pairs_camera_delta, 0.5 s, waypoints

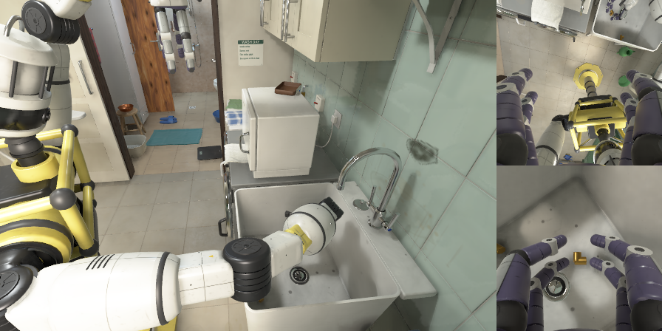R 180 387 1186, -40 62 68, 47 -50 73, 50, tips 29 -39 234, 29 37 234, -29 37 234, -29 -37 234. L -250 -375 861, 0 82 57, 34 53 -78, 202, tips 29 117 235, 29 -117 235, -29 -117 234, -29 117 235. Camera 1059, 0 -82 -57

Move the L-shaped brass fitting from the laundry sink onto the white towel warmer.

R: position x=-1 y=+28 z=+22 rotation rx=+0.0 ry=+0.1 rz=+0.0 grip=+1 thumb thumb_x=+0 thumb_y=+0 thumb_z=+1 index index_x=+0 index_y=+1 index_z=+1 middle middle_x=+0 middle_y=+1 middle_z=+1 ring ring_x=+0 ring_y=-1 ring_z=+1 | L: position x=+0 y=+0 z=+0
